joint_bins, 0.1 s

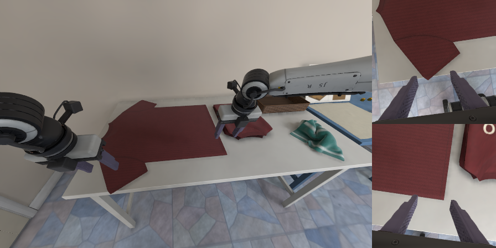R joints 122 46 -126 109 -87 64 -119, 505 -234 957, 27 -1 -96, -3 -100 0, 70. L joints 128 56 -124 131 -90 70 -111, 408 226 971, 27 -1 -96, -3 -100 0, 70. Torso joints 356. Base. Head -8 40. Camera 154 -12 1335, 76 -11 -64, -14 -99 0

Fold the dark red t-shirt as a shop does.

121 129 130 129 118 126 133 134 119 130 128 130 115 125 132 134 128 128 128 128 128 128
